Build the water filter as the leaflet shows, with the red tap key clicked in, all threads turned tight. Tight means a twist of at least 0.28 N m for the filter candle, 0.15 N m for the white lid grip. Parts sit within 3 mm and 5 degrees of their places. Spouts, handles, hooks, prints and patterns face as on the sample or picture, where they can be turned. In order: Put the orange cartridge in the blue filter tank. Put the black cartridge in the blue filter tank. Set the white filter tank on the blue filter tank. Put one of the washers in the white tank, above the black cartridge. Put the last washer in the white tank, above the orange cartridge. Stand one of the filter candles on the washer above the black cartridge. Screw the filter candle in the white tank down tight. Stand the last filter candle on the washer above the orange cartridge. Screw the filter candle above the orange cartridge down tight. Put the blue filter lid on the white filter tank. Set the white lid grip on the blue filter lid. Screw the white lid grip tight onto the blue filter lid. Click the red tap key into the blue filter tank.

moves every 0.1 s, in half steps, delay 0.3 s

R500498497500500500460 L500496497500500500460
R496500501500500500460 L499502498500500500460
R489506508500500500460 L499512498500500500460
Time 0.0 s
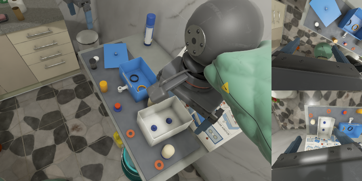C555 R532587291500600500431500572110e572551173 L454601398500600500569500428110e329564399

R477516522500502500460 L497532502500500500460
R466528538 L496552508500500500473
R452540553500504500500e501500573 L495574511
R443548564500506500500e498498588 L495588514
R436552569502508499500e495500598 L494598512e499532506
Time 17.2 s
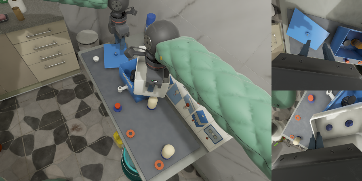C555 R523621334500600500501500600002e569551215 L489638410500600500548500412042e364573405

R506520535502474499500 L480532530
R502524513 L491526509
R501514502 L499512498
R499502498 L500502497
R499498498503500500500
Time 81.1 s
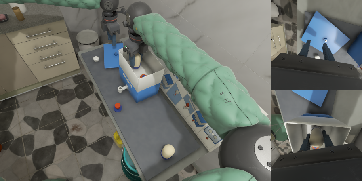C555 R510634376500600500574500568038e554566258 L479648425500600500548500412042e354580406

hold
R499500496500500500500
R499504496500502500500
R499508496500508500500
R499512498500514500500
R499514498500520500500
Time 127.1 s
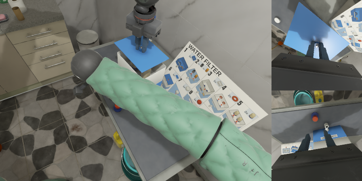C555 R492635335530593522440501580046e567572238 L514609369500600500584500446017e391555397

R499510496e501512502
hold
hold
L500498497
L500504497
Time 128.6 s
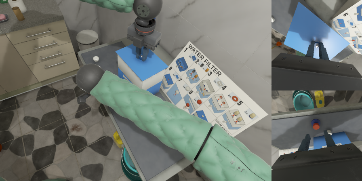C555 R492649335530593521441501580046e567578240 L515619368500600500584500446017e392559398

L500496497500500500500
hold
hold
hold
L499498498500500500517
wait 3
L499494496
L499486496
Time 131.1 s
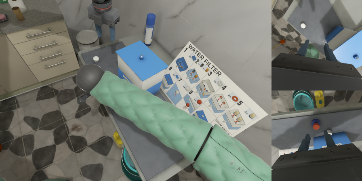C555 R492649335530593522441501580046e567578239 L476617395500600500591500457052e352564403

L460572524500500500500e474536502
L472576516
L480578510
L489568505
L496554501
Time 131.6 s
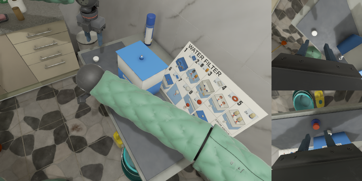C555 R492649335530593521441501580046e567578239 L461634405500600500591500460052e336573403

L499536498
L500518497
hold
L499498496
hold
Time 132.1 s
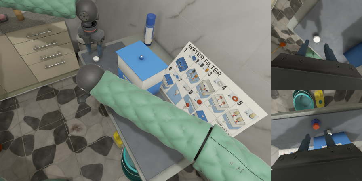C555 R492649335530593521441501580046e567578239 L459649406500600500591500460052e333580403

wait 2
L500506497
L500518497e512504503
L499532498e515506504
L499540498500498500500
L499542498
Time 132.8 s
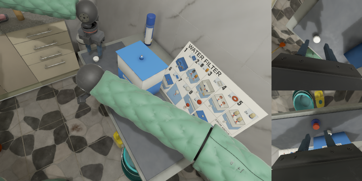C555 R492649335530593521441501580046e567578239 L459651406500600500591500460052e333581403

L500534497
L500520497
L500508497
hold
hold
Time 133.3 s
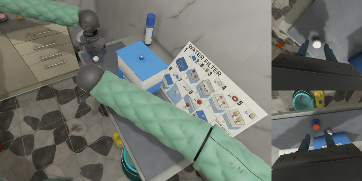C555 R492649335530593521441501580046e567578239 L459660406500600500592500460052e334583404

L499496498500500500460
L499496498500500500460
L500496497500500500460
L500496497500500500472
hold
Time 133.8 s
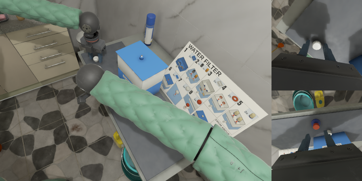C555 R492649335530593521441501580046e567578239 L459662406500600500592500460045e335584404

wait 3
L500488497
L500474497
L499450498500496500500
L498430497500490500500e503476498
L501410494500482500500
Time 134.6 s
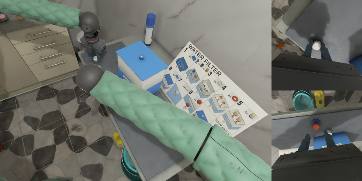C555 R492649335530593521441501580046e567578239 L459662406500600500592500460027e335584404

L505396494500476500500
L516394488500470500500
L527402480501466502500e536462501
L545414470501464502500e554456503
L554432463500464500500e562464504
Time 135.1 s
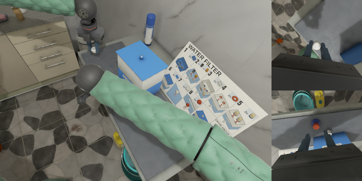C555 R492649335530593521441501580046e567578239 L459643406500600500596500471027e333578403

L563446457500464500500e572468504
L564456456500464500500e574470503
L566458452500464500500e577470501
L566460452500464500500e580472498
L569462452500464500500e581472495
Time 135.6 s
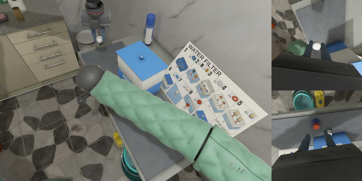C555 R492649335530593521441501580046e567578239 L471624398500600500600500503027e344567403

L571460451502464499500e581472493
L575456447502464499500e589470490
L579454445500464500500e594468486
L579456445500468500500e593468482
L580456444500472500500e592470477
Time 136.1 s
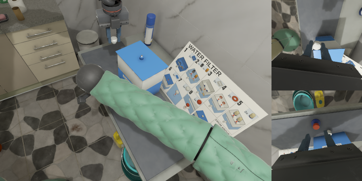C555 R492649335530593521441501580046e567578239 L486615387499600500595501532027e363558401

L577462446500480497500e590478477
L567474453500486497500e579486479
L540498471500492500500
L520516483
L505520494
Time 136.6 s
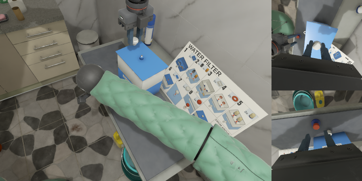C555 R492649335530593521441501580046e567578239 L509603372500600500580501559027e385548395

L500510497
hold
hold
hold
hold
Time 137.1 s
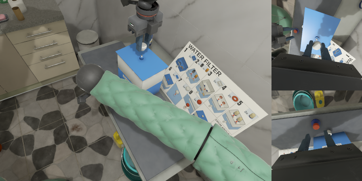C555 R492649335530593521441501580046e567578240 L515606368499600500578501562027e391548394

hold
L500506497
L500516497
L499526496502500499500
L499530496
L499528496
L500518497
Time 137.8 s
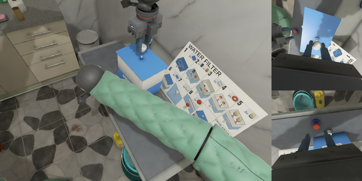C555 R492649335530593521441501580046e567578240 L515608368500600500578501562027e392549394

L500510497
L500504497
L500502497
hold
hold
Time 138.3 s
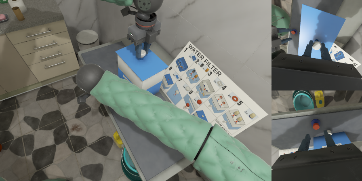C555 R492649335530593521441501580046e567578240 L515614368500600500578500562027e392552395

L500502497500546500500e512516503
L500502497500590500500
L500502497500612500500e510536510
L500502497500612500500
L500502497500610500500e513534508
L500502497500614500500
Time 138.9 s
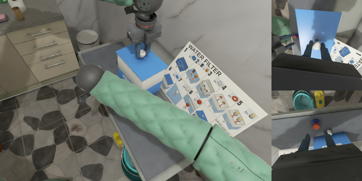C555 R492649335530593522441501580046e567578240 L515614368500600500593500536027e392554396

L500502497500612500500e510532507
L500502497500608500500
L500502497500584500500
L500502497500556500500
L500502497500540500500e513514501
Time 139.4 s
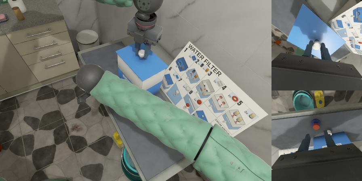C555 R492649335530593521441501580046e567578240 L515614368500600500586500449027e392560398

L500502497500536500500
L500502497500538500500
L500502497500542500500
L500502497500568500500e510520503
L500502497500594500500
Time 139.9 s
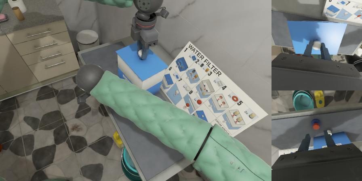C555 R492649335530593521441501580046e567578240 L515614368500600500542500409027e393563399

L500502497500608500500e512526503
L500502497500612500500
L500502497500614500500e512528503
L500502497500614500500
L499502496500612500500e514526502
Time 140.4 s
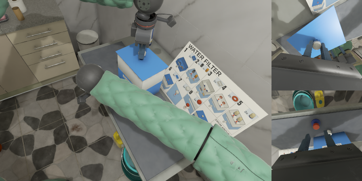C555 R492649335530593521441501580046e567578240 L515614368500600500474500403027e393567400

L499502496500610500500
L500502497500614500500e516524501
L500502497500614500500
L500502497500612500500e511524502
L500502497500610500500
